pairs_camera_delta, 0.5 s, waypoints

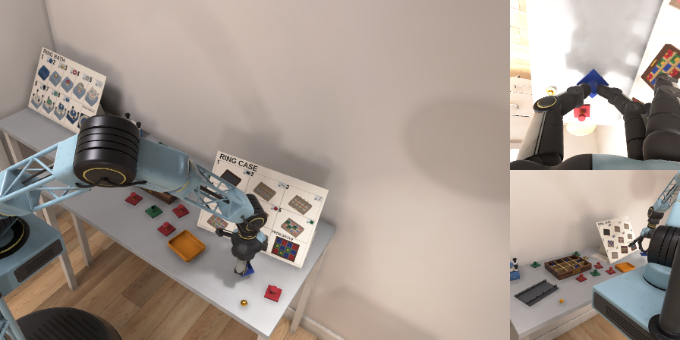R -31 307 1341, -5 67 74, 34 -68 64, 9, tips 0 -19 175, 30 109 170, 0 13 177, -30 108 169. Camera 1987, 11 -75 -65

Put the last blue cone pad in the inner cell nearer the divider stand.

position x=-99 y=-91 z=+12 rotation rx=+0.4 ry=-6.4 rz=-10.2 grip=-9 thumb thumb_x=+0 thumb_y=+7 thumb_z=-2 index index_x=+0 index_y=-9 index_z=+4 middle middle_x=+0 middle_y=-11 middle_z=-5 ring ring_x=+0 ring_y=-11 ring_z=+6
